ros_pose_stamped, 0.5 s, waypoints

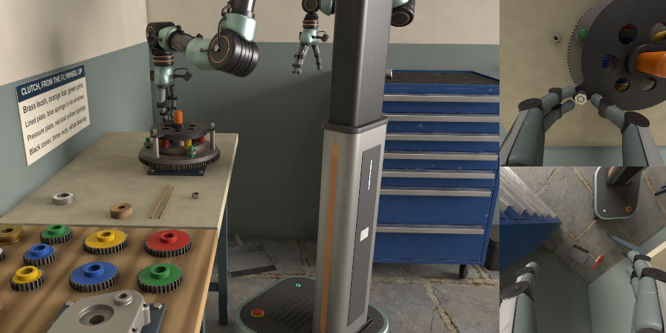R 301 -339 227, 0 0 -100, 0 100 0, 126, tips 0 -75 146, 12 74 147, -12 74 147. L 361 304 140, 1 -2 -100, -58 82 -2, 22, tips 0 20 145, 12 -19 146, -12 -19 146. Base. Camera -769 1173 455, 64 -70 -32, -74 -67 1
right_pose: {position: {x: 0.3014, y: -0.3387, z: 0.2271}, orientation: {x: 0.000, y: 1.000, z: -0.001, w: 0.001}}
right_gripper: {position: 0.1261}
right_thumb: {thumb_x: 0.0000, thumb_y: -0.0749, thumb_z: 0.1456}
right_index: {index_x: 0.0115, index_y: 0.0737, index_z: 0.1467}
right_middle: {middle_x: -0.0115, middle_y: 0.0737, middle_z: 0.1467}
left_pose: {position: {x: 0.3612, y: 0.3042, z: 0.1395}, orientation: {x: -0.302, y: 0.953, z: -0.012, w: 0.002}}
left_gripper: {position: 0.0225}
left_thumb: {thumb_x: 0.0000, thumb_y: 0.0205, thumb_z: 0.1454}
left_index: {index_x: 0.0115, index_y: -0.0189, index_z: 0.1464}
left_middle: {middle_x: -0.0115, middle_y: -0.0193, middle_z: 0.1461}
base: {forward: 0.0000, left: 0.0000, turn_left: 0.000}

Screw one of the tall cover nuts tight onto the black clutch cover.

right_pose: {position: {x: 0.3013, y: -0.3386, z: 0.2271}, orientation: {x: 0.000, y: 1.000, z: -0.001, w: 0.001}}
right_index: {index_x: 0.0115, index_y: 0.0736, index_z: 0.1468}
right_middle: {middle_x: -0.0115, middle_y: 0.0736, middle_z: 0.1468}
left_pose: {position: {x: 0.3600, y: 0.3003, z: 0.1402}, orientation: {x: -0.783, y: 0.622, z: -0.006, w: 0.010}}
left_gripper: {position: 0.0228}
left_thumb: {thumb_x: 0.0000, thumb_y: 0.0206, thumb_z: 0.1456}
left_index: {index_x: 0.0115, index_y: -0.0184, index_z: 0.1465}
left_middle: {middle_x: -0.0115, middle_y: -0.0193, middle_z: 0.1460}
base: {forward: 0.0001, left: 0.0000, turn_left: 0.000}
